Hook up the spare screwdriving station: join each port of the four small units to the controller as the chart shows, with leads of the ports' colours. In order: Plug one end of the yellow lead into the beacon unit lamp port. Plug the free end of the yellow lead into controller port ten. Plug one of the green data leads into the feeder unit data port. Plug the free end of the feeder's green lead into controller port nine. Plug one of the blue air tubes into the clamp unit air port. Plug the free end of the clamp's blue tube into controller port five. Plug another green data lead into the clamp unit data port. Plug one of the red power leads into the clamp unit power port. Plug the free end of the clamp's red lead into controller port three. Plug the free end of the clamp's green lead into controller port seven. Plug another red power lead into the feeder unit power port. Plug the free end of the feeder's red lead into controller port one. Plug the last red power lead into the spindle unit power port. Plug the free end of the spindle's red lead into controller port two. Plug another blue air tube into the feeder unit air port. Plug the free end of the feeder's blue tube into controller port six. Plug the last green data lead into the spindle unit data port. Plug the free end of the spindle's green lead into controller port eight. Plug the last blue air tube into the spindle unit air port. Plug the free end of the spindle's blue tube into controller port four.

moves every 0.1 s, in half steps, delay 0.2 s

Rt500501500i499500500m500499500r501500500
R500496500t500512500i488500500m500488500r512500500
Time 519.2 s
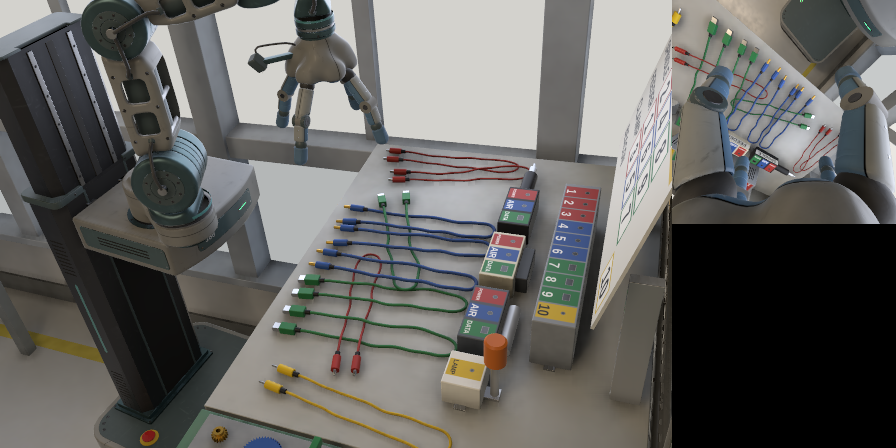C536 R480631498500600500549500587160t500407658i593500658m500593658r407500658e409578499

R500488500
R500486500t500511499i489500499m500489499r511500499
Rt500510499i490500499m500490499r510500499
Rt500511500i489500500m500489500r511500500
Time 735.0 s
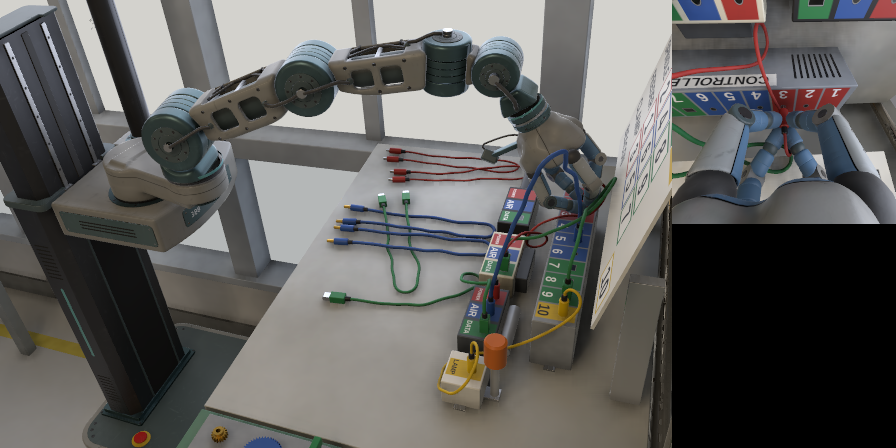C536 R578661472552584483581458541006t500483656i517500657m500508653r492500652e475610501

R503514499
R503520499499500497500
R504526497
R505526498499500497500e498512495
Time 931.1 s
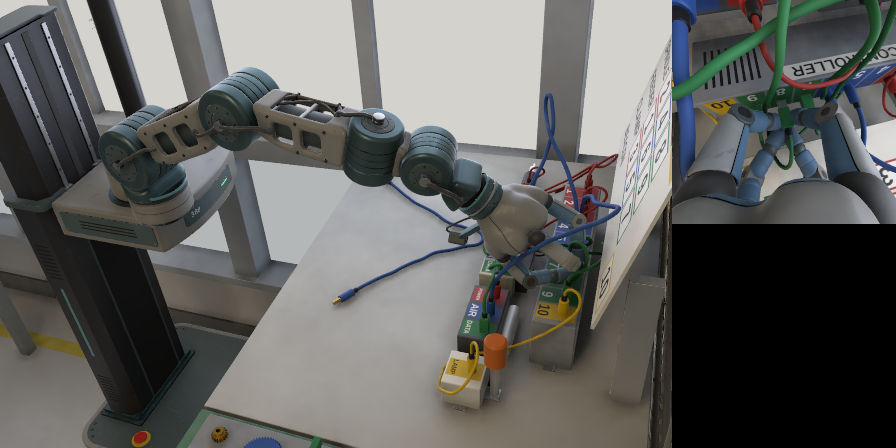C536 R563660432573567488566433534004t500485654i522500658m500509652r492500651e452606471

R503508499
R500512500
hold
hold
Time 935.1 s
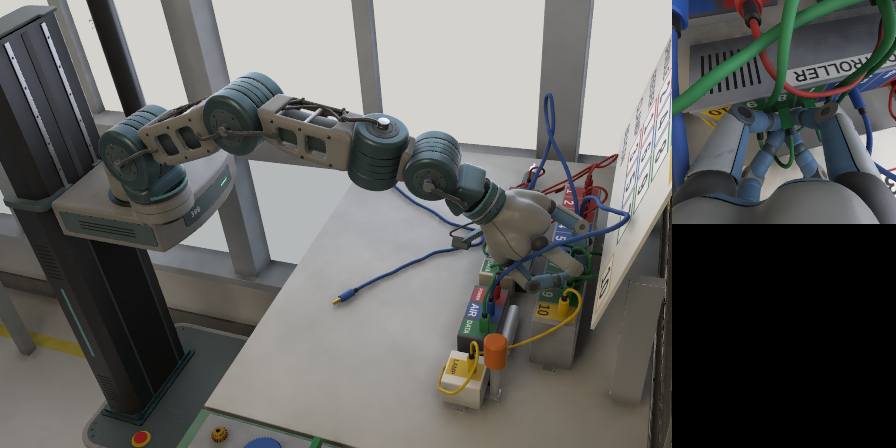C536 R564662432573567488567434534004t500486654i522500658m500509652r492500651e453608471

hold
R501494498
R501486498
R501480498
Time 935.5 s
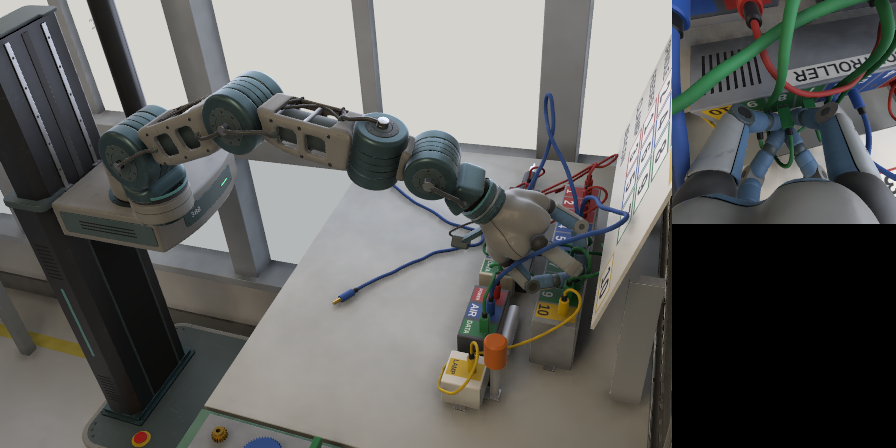C536 R563662432573567488567434534004t500486654i522500658m500509652r492500651e453608472

R498474499
R492480503
R488488506
R489494504
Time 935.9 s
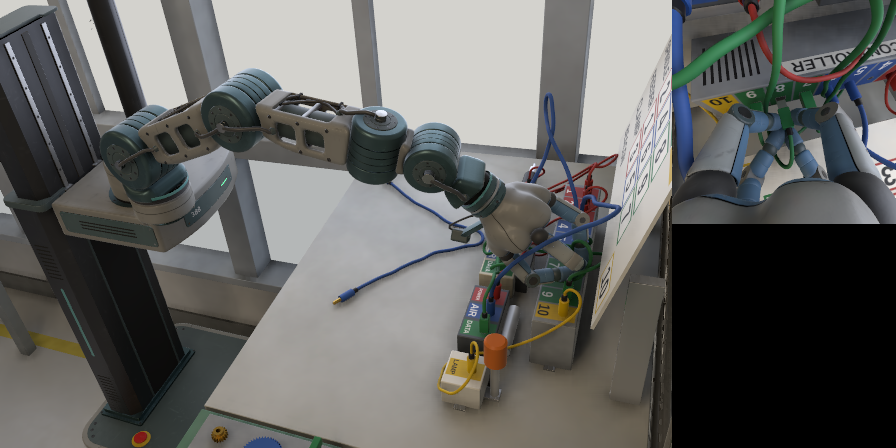C536 R563659432573567488567434533004t500486654i522500658m500509652r492500651e452606472

hold
hold
hold
hold
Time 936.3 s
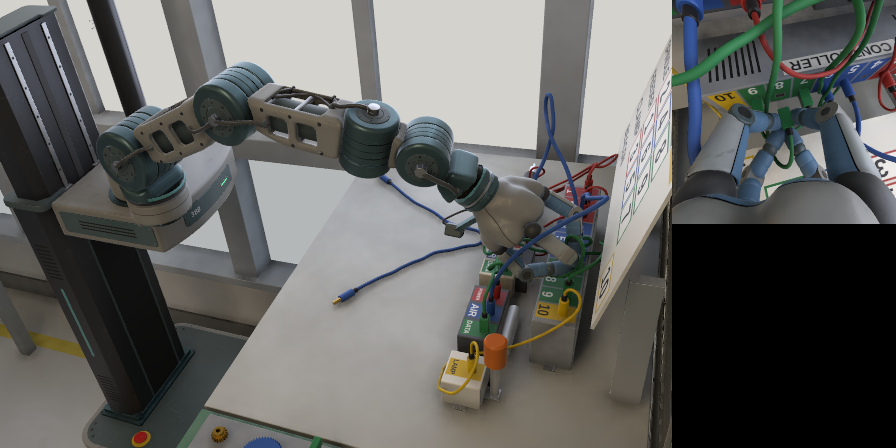C536 R561657433573567488567434533004t500486654i522500658m500509652r492500651e450604472

R505508498503500499500
R509516495505500498500
R508518497
R504512497501500498500
R503506499
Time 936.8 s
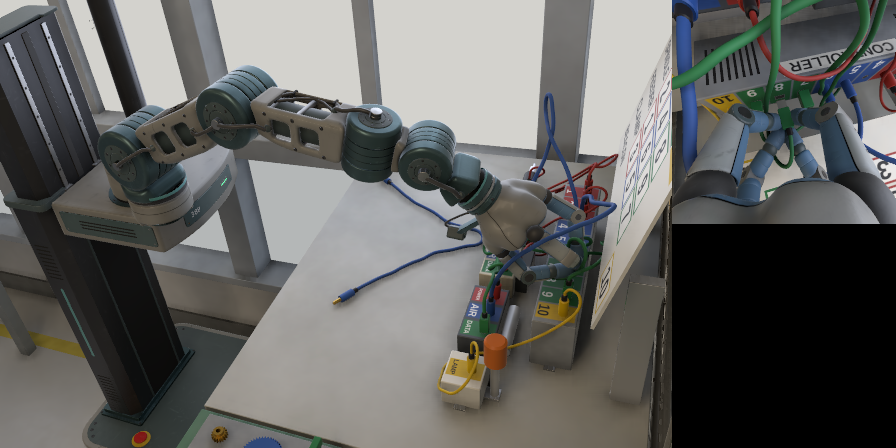C536 R562659432573567489567433532004t500486654i522500658m500509652r492500651e451606471

R503506499
R505504498
R505504498
R503508499
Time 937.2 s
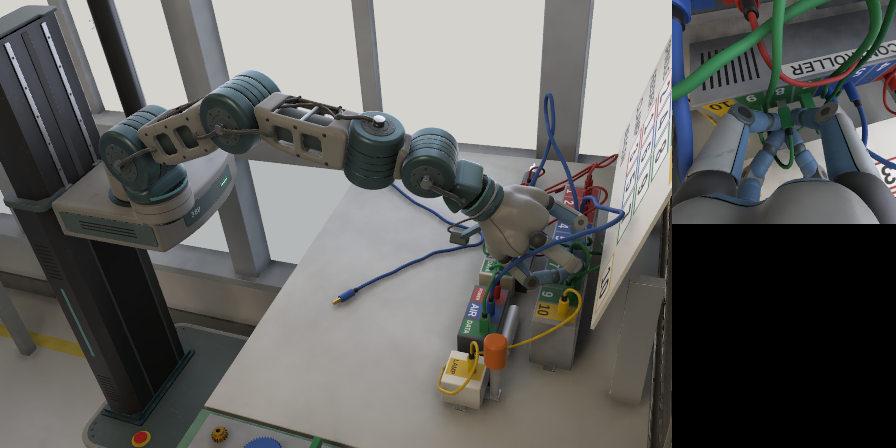C536 R563660432574567489566432532004t500486654i522500658m500509652r492500651e452607471

R500510500
R500510500
hold
hold
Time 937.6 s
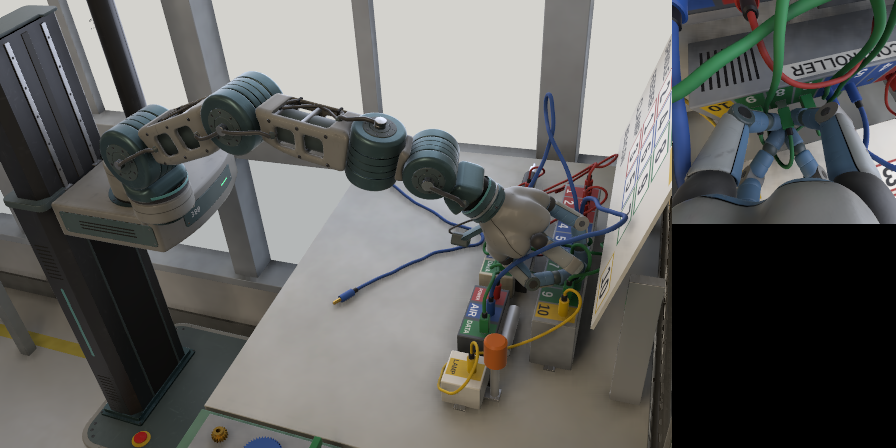C536 R563661432574567489566432532004t500486654i522500658m500509652r492500651e452607471

R503516499501500498500
R503524499500500496500
R504530500501500494500
R505536498
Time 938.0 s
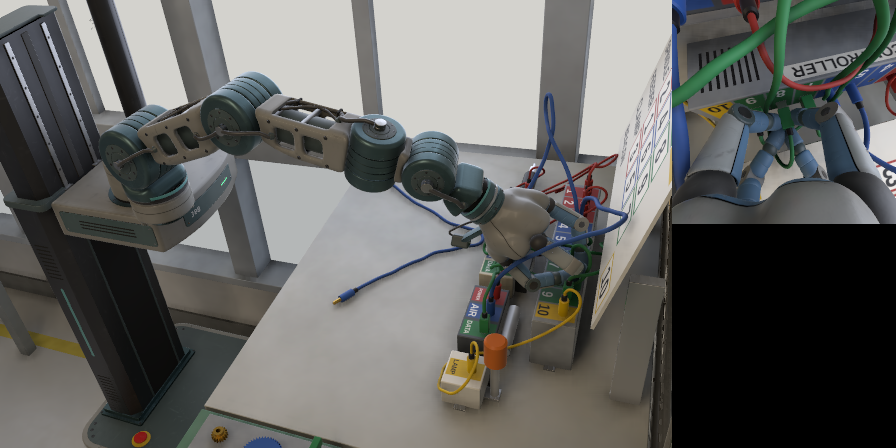C536 R564661432575566489565431532004t500486654i522500658m500509652r492500651e452608471

R505532498501500498500
R505530498
R503522499
R501516498
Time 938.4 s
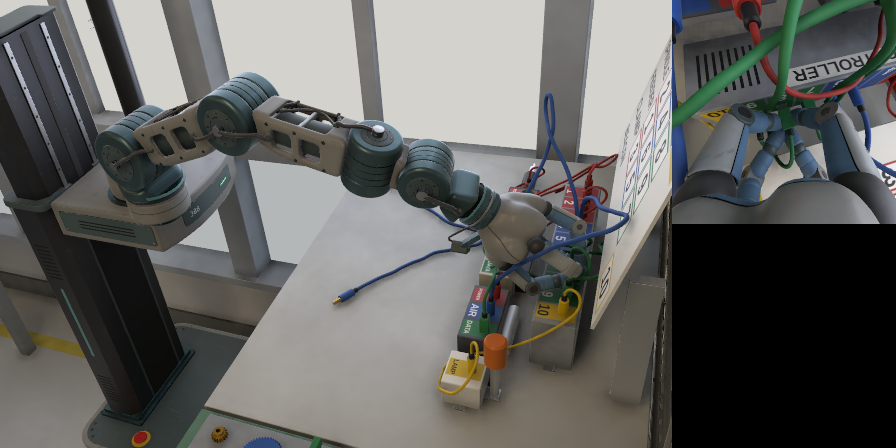C536 R564662432577563488563430533004t500486653i522500658m500509652r492500651e452608471

R500510500
R498506499503500499500
R498504499
hold
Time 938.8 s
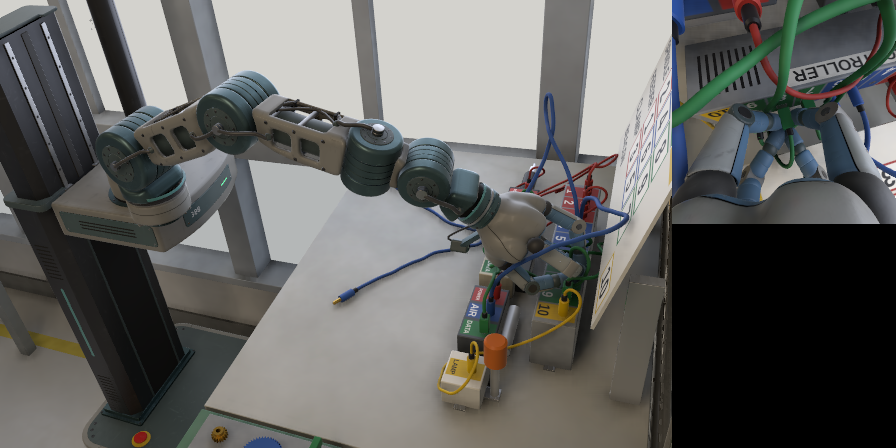C536 R563662432576564488563430533004t500486653i522500658m500509652r492500651e451607471

hold
R501512498502500496500
R503520499501500494500
R504526500501500494500
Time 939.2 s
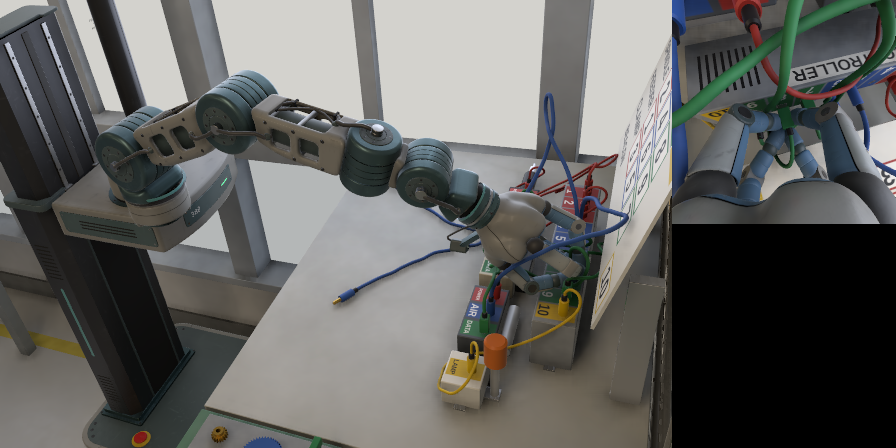C536 R563662432577563489563429533004t500486654i522500658m500509652r492500651e451607471

R505532498501500494500
R505532498
hold
R503524499
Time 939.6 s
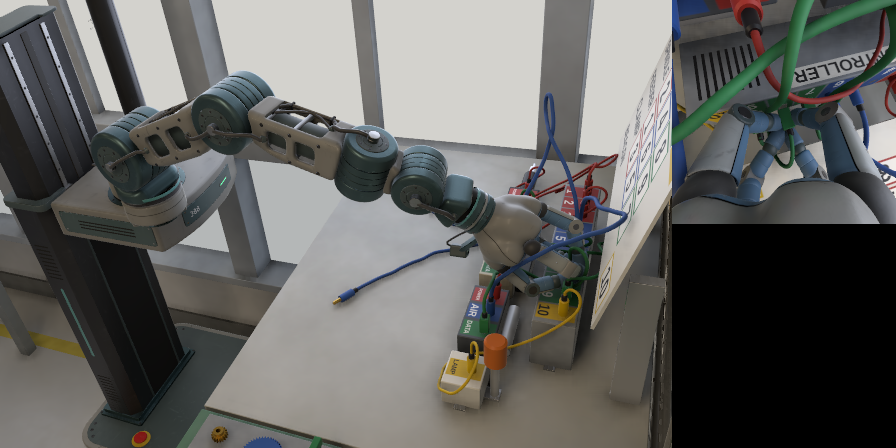C536 R563662432580559488559427534004t500486653i522500658m500509652r492500651e450607470

R501518498
R498510499
R498506499503500499500
R498504499
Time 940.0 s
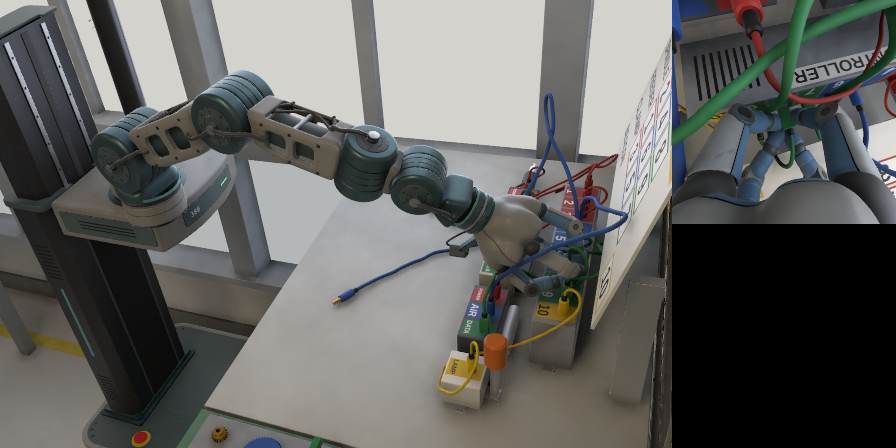C536 R563662432580559488560427533004t500486653i522500658m500509652r492500651e449606470

hold
hold
R505512498502500505500
R510520498504500511500
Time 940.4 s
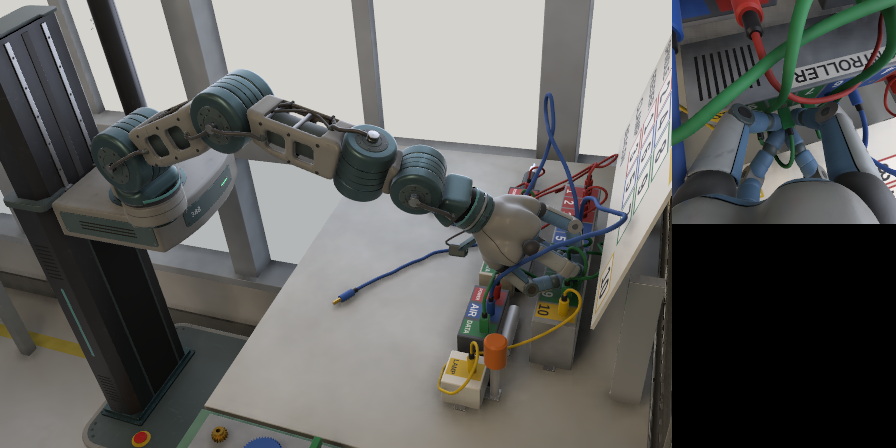C536 R563662432580559488560427533004t500486653i522500658m500509652r492500651e449606470

R514528498505500513500
R515534496505500513500
R512536497502500510500
R510534498
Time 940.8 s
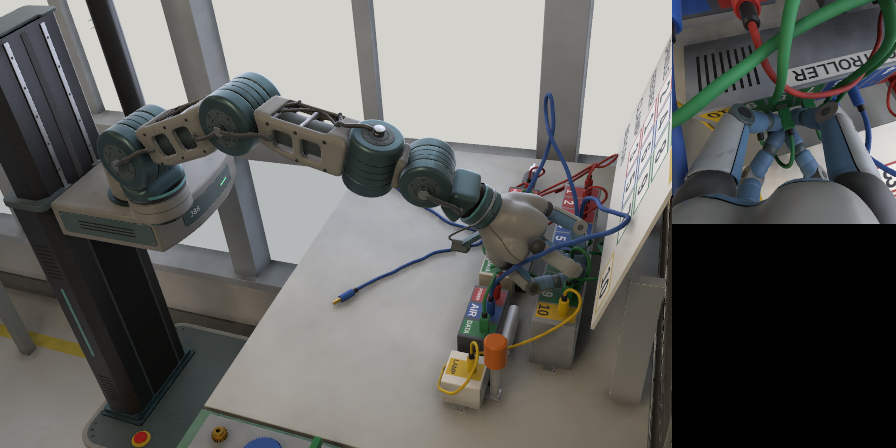C536 R564662432575565489564431532004t500486653i522500658m500509652r492500651e452608471

R508526497
R504518497
R501510498
R500504500
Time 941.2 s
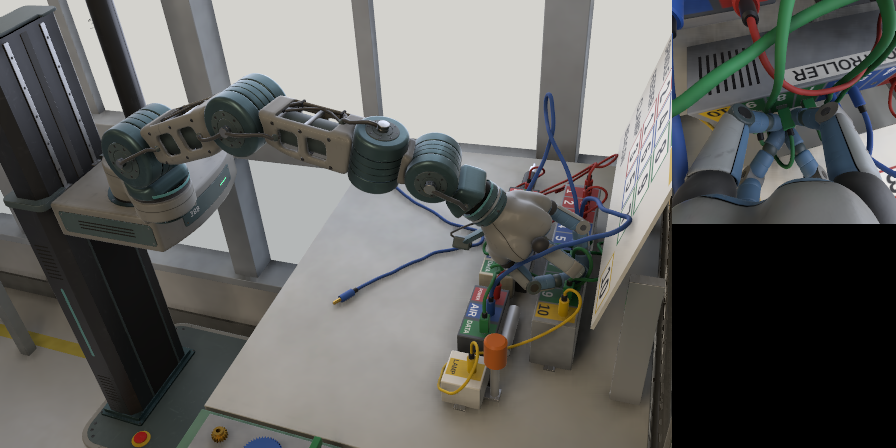C536 R564662432573567489567433532004t500486653i522500658m500509652r492500651e454609471

R500504500
hold
hold
hold
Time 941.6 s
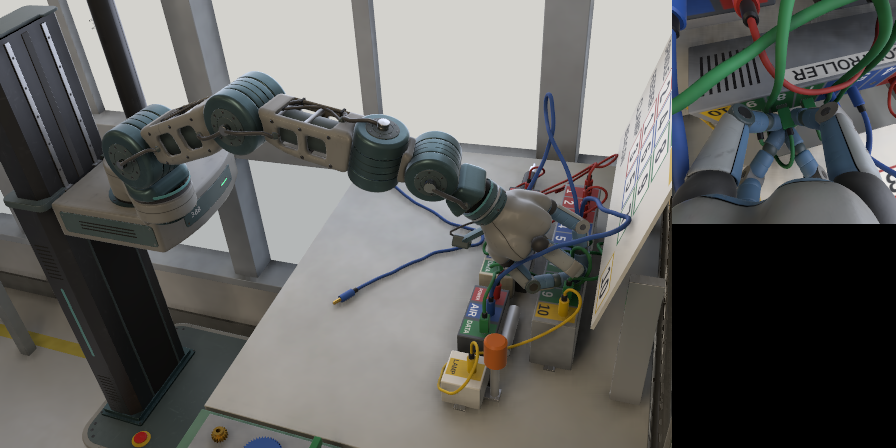C536 R564662432573567489567433532004t500486653i522500658m500509652r492500651e453608471

R502502501
R502500501
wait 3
R502500501t500518489i461500473m500476481r522500483
R502498501t500513494i468500481m500483489r515500490
R502498501t500508497i476500487m500491494r508500495e499506497
R502496501t500504499i482500491m500496498r502500499e497508496
Rt500502500i486500494m500499500r499500501
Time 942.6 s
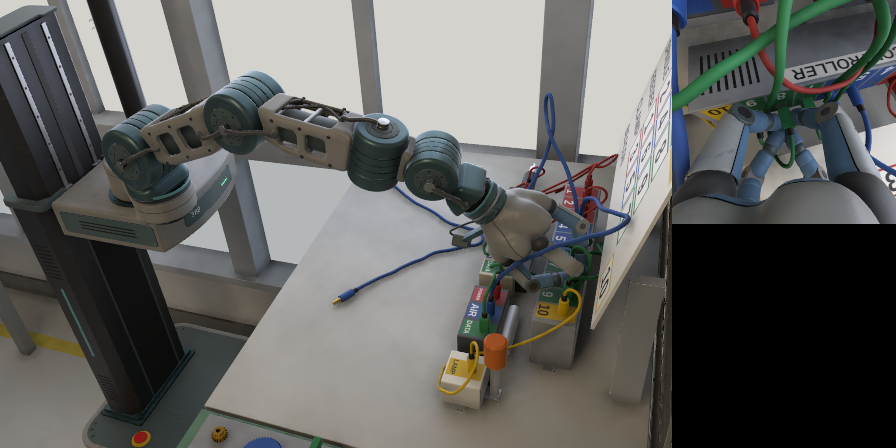C536 R564662432573568489567433532004t500486654i522500658m500509652r492500651e453607471

R504496502t500501500i488500495m500501501r497500502
R503496504496498503500t500500501i490500496m500502501r496500503
R503498504490498506500i491500496m500503501r495500502
R504498506488498507500t500500501i492500497m500503502r495500503
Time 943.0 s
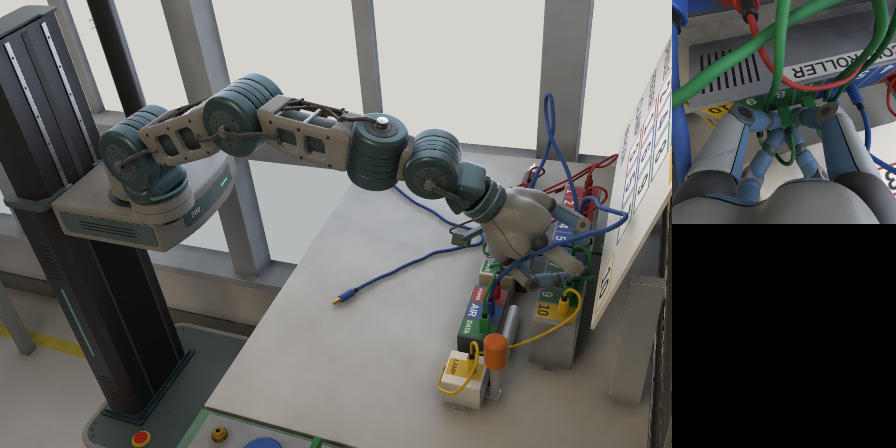C536 R564661432573568489567433532008t500484655i524500659m500512654r490500653e453608471

R504498506487500509500i493500497m500503501r495500502
R504500506486500511500t500500501m500503501r496500502
R504500506484498510500i494500498
R504500506484498510500m500502501r497500502
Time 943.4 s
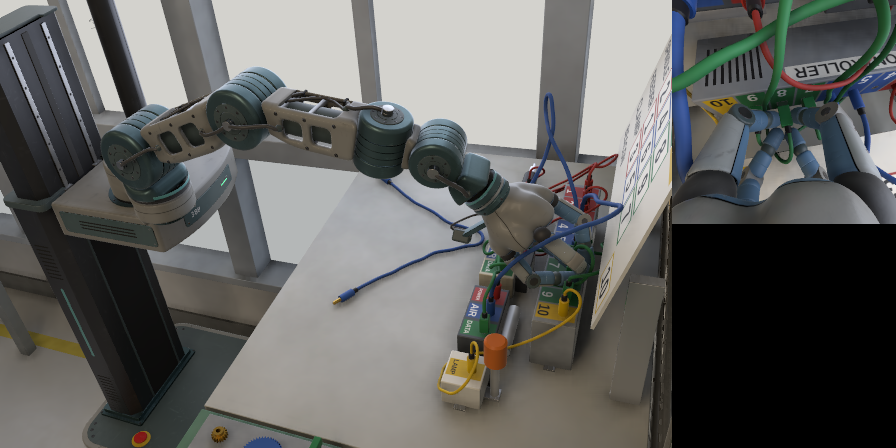C536 R564661432569570484570439537013t500483657i523500659m500515656r486500655e454607474

R504502506484500510500
R504502506486500511500
R502502505489500510500
R503502504493500506500
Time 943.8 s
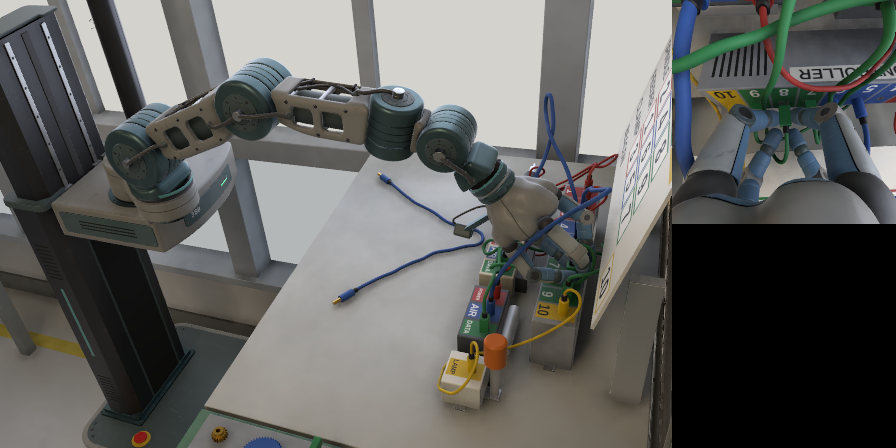C536 R564661433564573476574449544017t500482658i523500659m500517657r484500656e457605478

hold
hold
R501504503499500497500t500504498i492500497m500497499r502500499
R501504503498500495500t500512494i479500490m500484492r515500492
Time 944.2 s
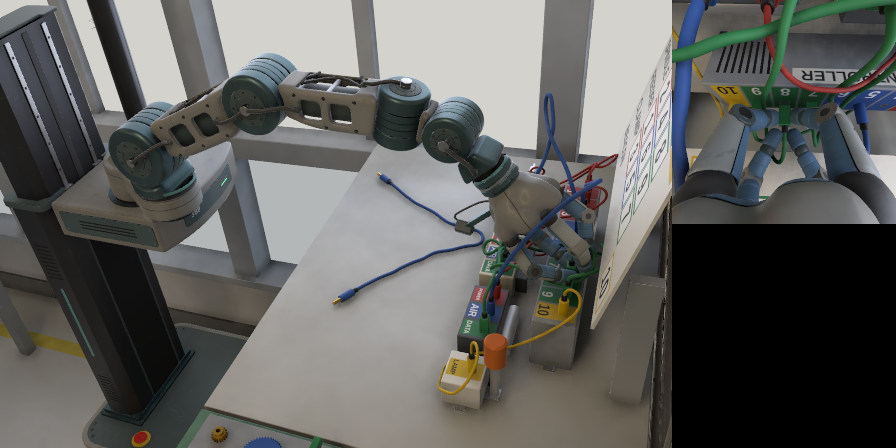C536 R564661433561574472576455547017t500481658i522500658m500517657r483500657e459605481

R501506503499500493500t500521488i466500480m500471482r528500482
R501504503499500493500t500528482i457500469m500466474r534500474
Rm500471477r529500477
hold
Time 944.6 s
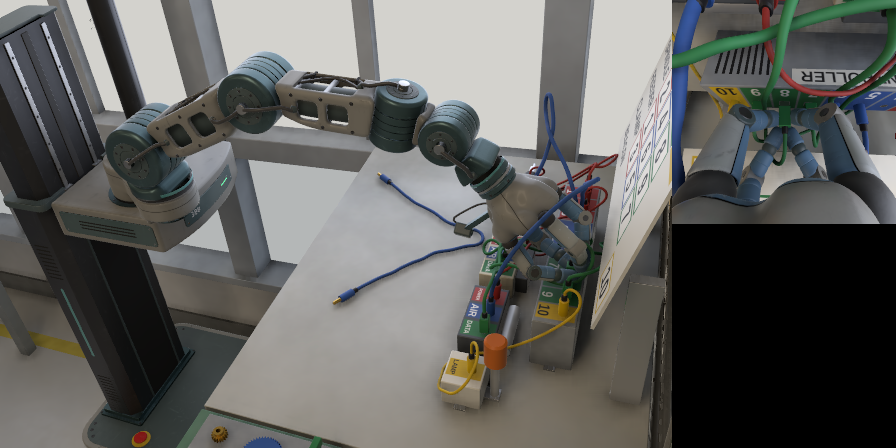C536 R564661433563572471575453547008t500482657i521500658m500509653r491500653e457604481

hold
hold
hold
R504510500500500496500
R503520499502500490500
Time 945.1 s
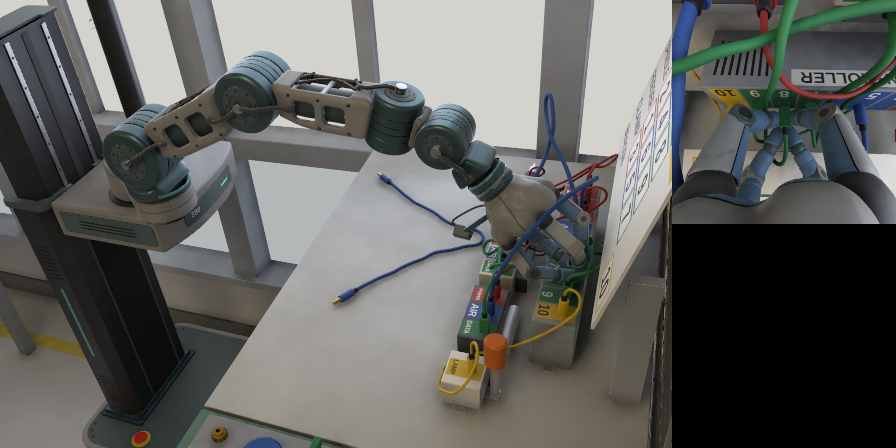C536 R564661434565571471574452547006t500483656i520500658m500508653r491500653e456604480

R504526497504500491500
R506532496504500491500
R505530498
hold
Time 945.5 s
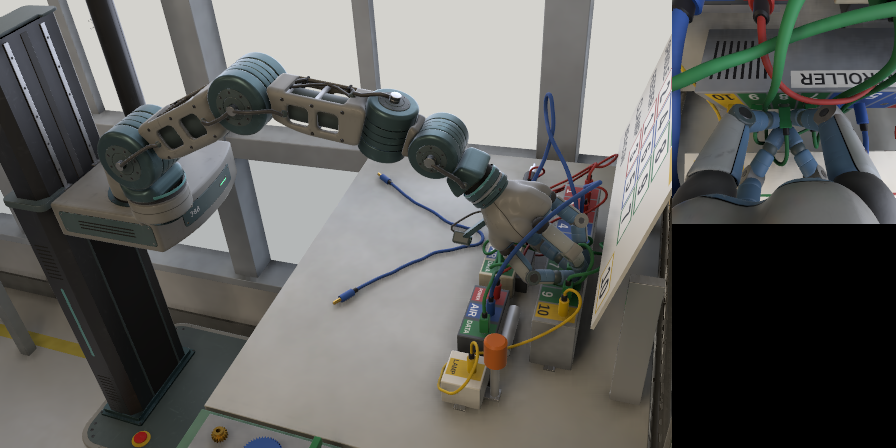C536 R564662433569567473570446546006t500484656i520500658m500509653r491500653e455604479

R504514500
R502508501
R499500502
R499494502
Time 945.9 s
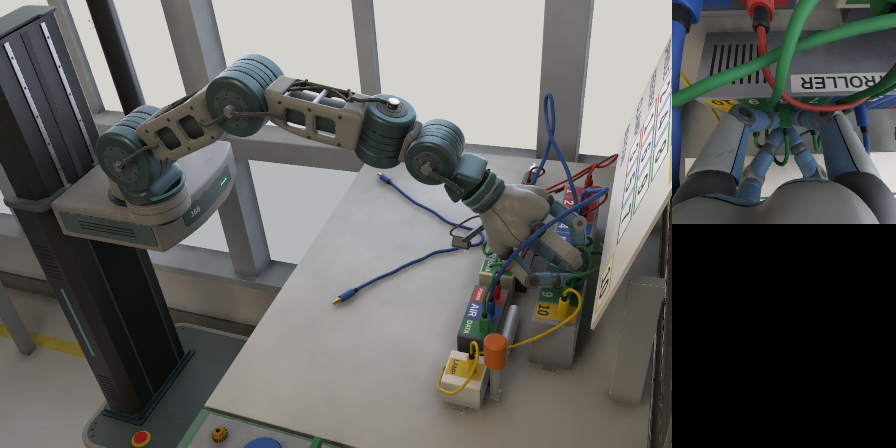C536 R564663433570566473570445546006t500484656i520500658m500509653r491500653e454604478

R499494502
hold
hold
R502500501
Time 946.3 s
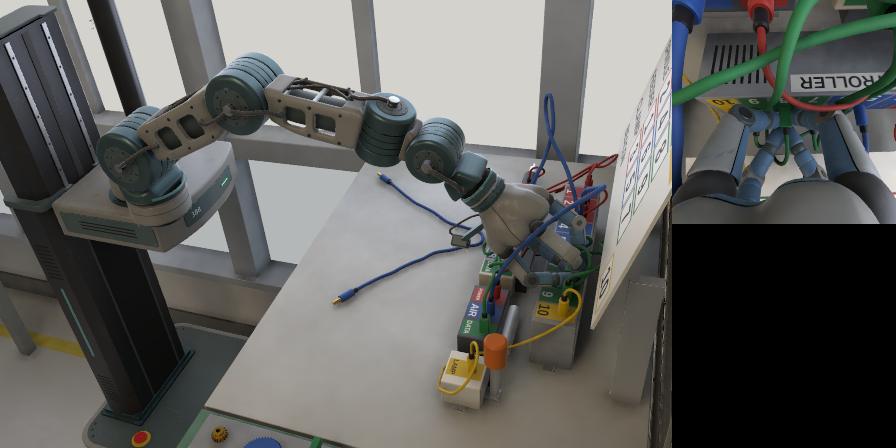C536 R563663433570567473570445546006t500484656i521500658m500508653r491500653e453603479

R502504501t500525484m500472478r528500478
R502502501t500518489i468500479m500481486r518500486
R502500501t500502498i488500493m500501499r499500499
Rt500491501i504500499m500516504r484500504
Rt500490502i506500500m500517505r483500505
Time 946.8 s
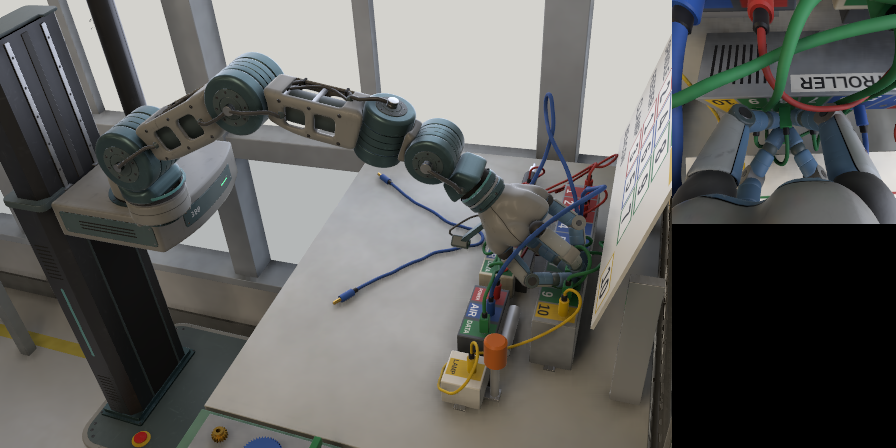C536 R563663433570566473570445546006t500484656i521500658m500509653r491500653e453603479

Rt500490502i506500500m500514504
R499500502t500490503r491500503
R491492505t500489503i507500501r492500503
R481482507t500489503r491500502
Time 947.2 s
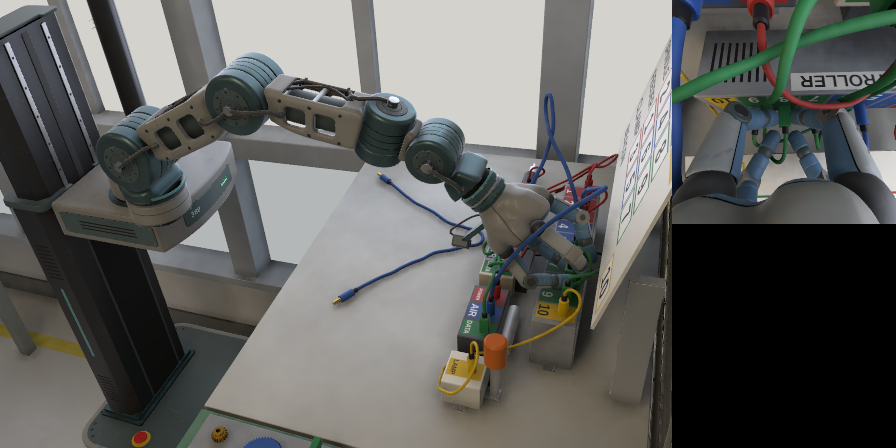C536 R564662433570566473570445546025t500479656i523500657m500524657r479500656e453603479

R473468510t500490503i508500502r491500502
R465456514502502501500t500495502i505500502m500499500r497500501
R451456530504506506500t500509496i487500495m500487494r513500495
R439460553508508511500t500523490i471500486m500472486r530500485e448448531
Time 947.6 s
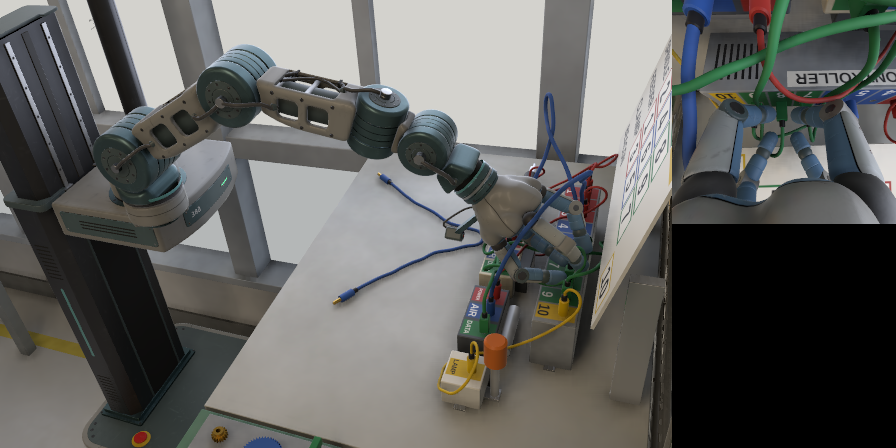C536 R561659436570566473569445547036t500471658i527500657m500526658r474500657e450599480

R434466570509510513500t500530484i460500475m500462475r541500474
R428472577511512514500t500519489i472500482m500474482r528500481
R430476582513514515500t500488507i514500508m500514507r485500507
R433482586514514518500i515500508
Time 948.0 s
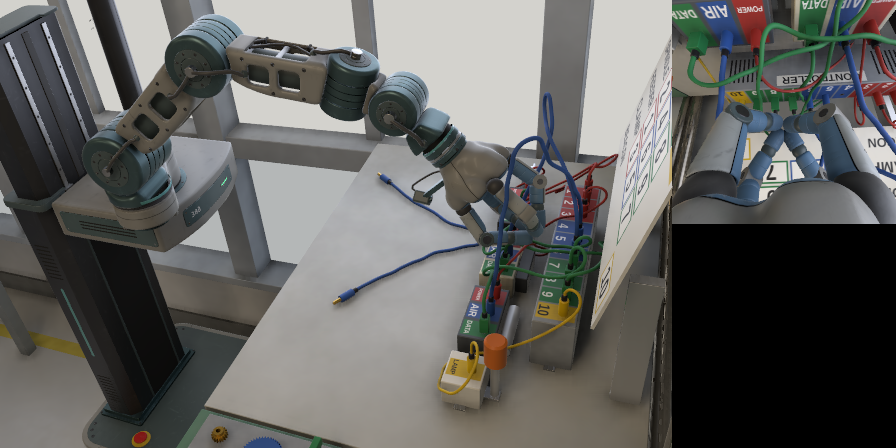C536 R548650445565571473575447540002t500488651i510500650m500510650r491500650e439588486

R439492591516514518500r486500507
R446502596518516517500
R454514598520516518500m500503501
R459522600521516517500
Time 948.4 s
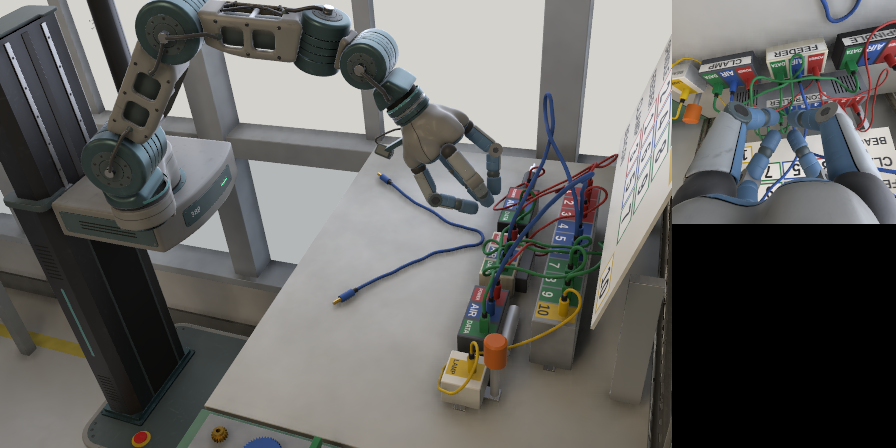C536 R534647464554580474583452527024t500477657i521500657m500521656r479500656e430579494

R465526603521516517500
R465528603521516517500
R466528601521516517500
R466530601521516517500e506506520
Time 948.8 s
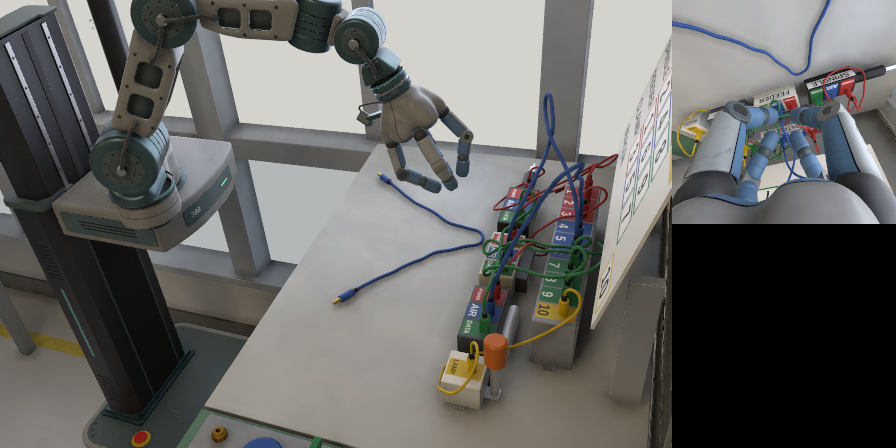C536 R524651485542589481591459510028t500476657i524500657m500524657r477500658e427576501

R466530601521516517500
R465528598521516517500
R466528601523516517500
R467530599521516517500
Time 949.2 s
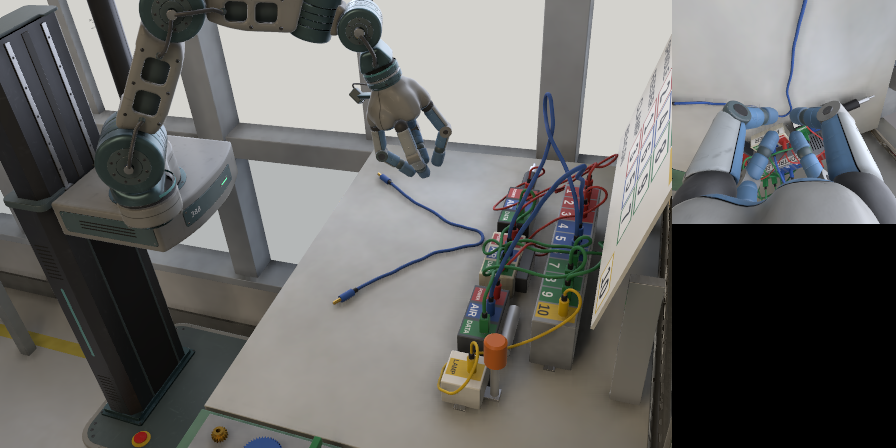C536 R516657507530595490595469493028t500476657i524500657m500524657r477500658e428576506

R466538590516514517500
R470550583511510519500
R475560568505506522500
R478566552499504522500
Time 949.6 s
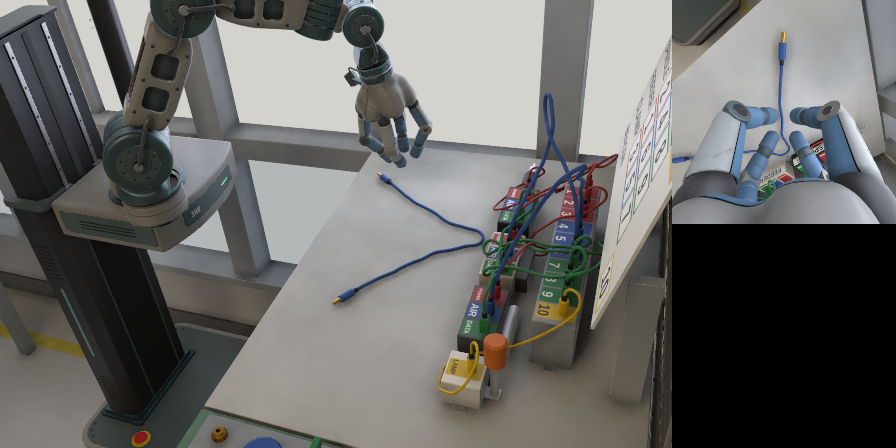C536 R509664528518598501596482478028t500476657i524500657m500524657r477500658e431577511

R485558537496502518500
R488544525496500514500
R494524513498498508500
hold
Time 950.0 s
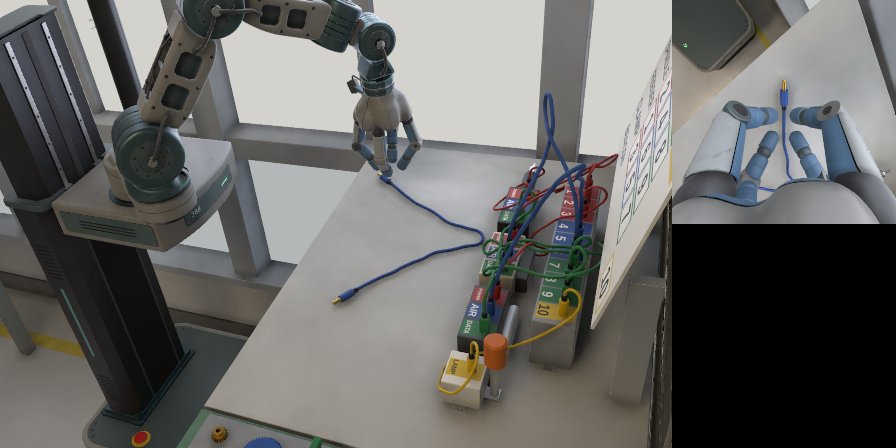C536 R504677540503600501597497474028t500476657i524500657m500524657r477500658e440581517

hold
hold
R500500500495500496500
R499502502488502492500
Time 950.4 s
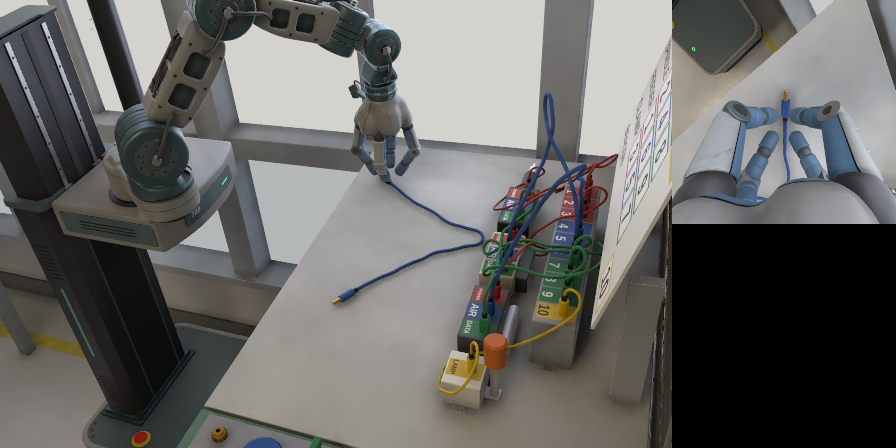C536 R503680541500600500597500475028t500476657i524500657m500524657r477500658e443582519

R497502505481502489500
R499504506477500487500
R497504505476500486500
R497502505477502487500
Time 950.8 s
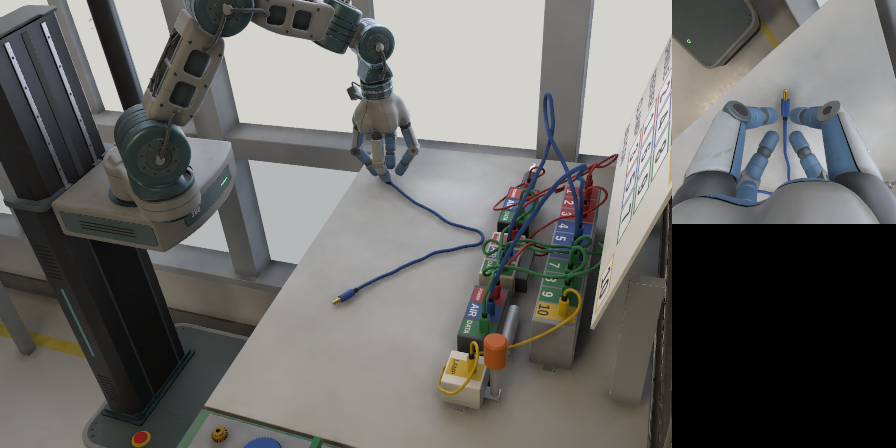C536 R503681542505600492596493474028t500476657i524500657m500524657r477500658e441582522

R498504504483500490500
R499506502488500492500t500505500i495500500m500496500r505500500
R500512500493500497500
R500514500t500505500i495500500m500495500r505500500
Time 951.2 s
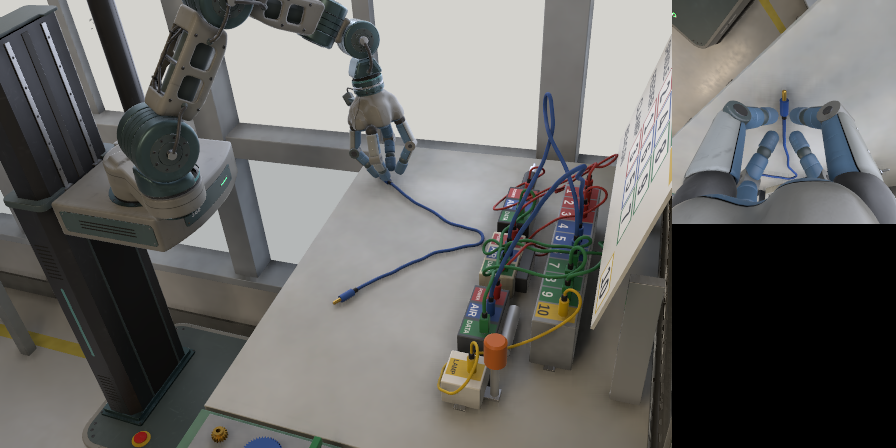C536 R503681542513597478595481476028t500476657i524500657m500524657r477500658e440582529

R500510500t500502499i497500499m500498499r503500499
R500504500t500502499i497500499m500498499r503500499
R500504500t500501500i499500500m500499500r501500500
R500506500t500500501
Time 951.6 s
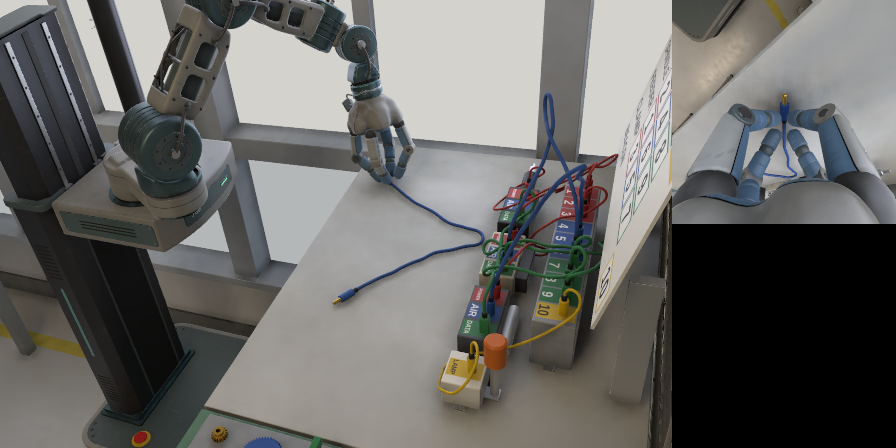C536 R503684542515596475595479477019t500482657i519500657m500519657r482500657e441583531

R500508500
R498508499r499500500
R492504498500492500500
R485502495500484500500
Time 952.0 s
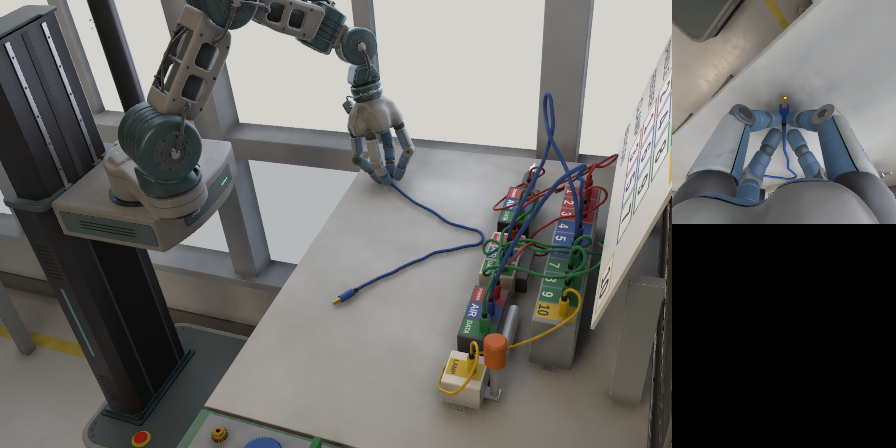C536 R503685542515596475595479477017t500482658i518500657m500518657r483500657e441583531

R474502490500476500500
R466502482500468500500i501500500
R463502471501466503500t500500499i502500501
R461502460501466503500e455488459
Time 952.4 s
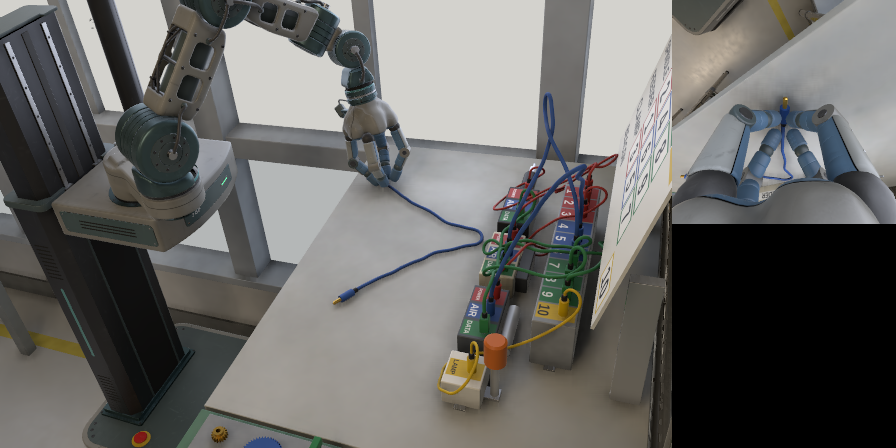C536 R500685541518596476597479487017t500482658i517500657m500518657r482500657e438581529

R464502454501468503500
R466502451501470503500
R470500451503472504500
R472500451503476504500i497500498m500498499r502500499
